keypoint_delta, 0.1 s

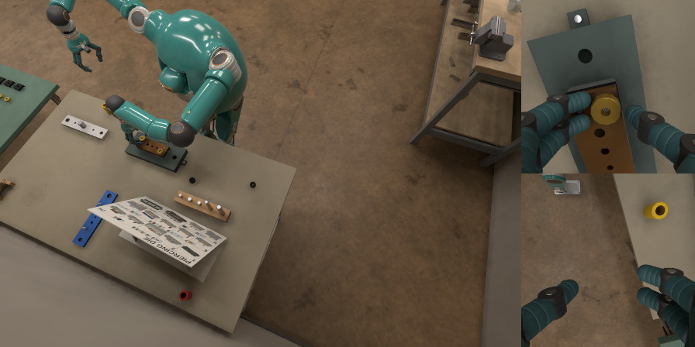R -796 915 965, -1 100 -1, -61 -1 -79, 53, tips 0 -36 145, 12 34 146, -12 34 146. L -567 1045 644, 0 100 0, 62 0 78, 31, tips 0 24 146, 12 -24 147, -12 -24 147. Base. Camera 1983, -2 92 40, 100 2 0

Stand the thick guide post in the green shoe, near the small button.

R500500500503500504497500497t500500500i500501500m500501500 L500489500497500496503500503t500500500i500500500m500500500 B500500500
